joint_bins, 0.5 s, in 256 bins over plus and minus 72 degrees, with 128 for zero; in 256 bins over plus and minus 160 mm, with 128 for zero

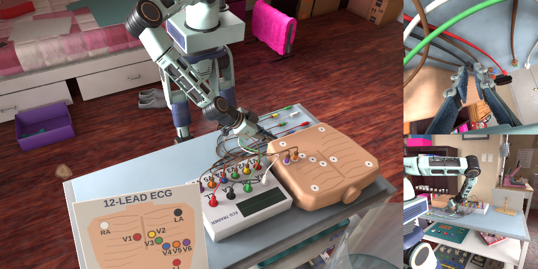R joints 59 85 47 101 -2 23 68, 517 55 32, 25 75 -62, -95 31 0, 14. Torso joints 421. Base. Camera 1157 -542 860, -65 31 -69, 43 90 0

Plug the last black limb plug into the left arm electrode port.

124 108 128 138 129 126 133 0 128 128 128 128
